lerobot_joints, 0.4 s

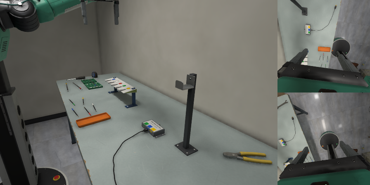R joints 107 8 -81 92 -73 100 -93, 496 75 546, 0 0 -100, 0 -100 0, 110. L joints 36 117 -24 118 116 -92 15, 349 535 531, 0 0 -100, 0 -100 0, 110. Torso joints 808. Camera 1044 357 488, -85 41 -34, 44 90 -1
{"right_j1.pos": 106.7, "right_j2.pos": 8.5, "right_j3.pos": -81.3, "right_j4.pos": 92.3, "right_j5.pos": -72.9, "right_j6.pos": 100.0, "right_j7.pos": -93.4, "right_grip.pos": 100, "left_j1.pos": 35.9, "left_j2.pos": 116.7, "left_j3.pos": -24.1, "left_j4.pos": 118.2, "left_j5.pos": 115.6, "left_j6.pos": -92.2, "left_j7.pos": 15.1, "left_grip.pos": 100, "t1.pos": 807.7}

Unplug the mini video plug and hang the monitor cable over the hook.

{"right_j1.pos": 106.7, "right_j2.pos": 8.5, "right_j3.pos": -81.3, "right_j4.pos": 92.2, "right_j5.pos": -72.8, "right_j6.pos": 100.1, "right_j7.pos": -93.5, "right_grip.pos": 100, "left_j1.pos": 36.2, "left_j2.pos": 116.8, "left_j3.pos": -25.9, "left_j4.pos": 118.5, "left_j5.pos": 114.7, "left_j6.pos": -90.5, "left_j7.pos": 16.7, "left_grip.pos": 100, "t1.pos": 807.7}
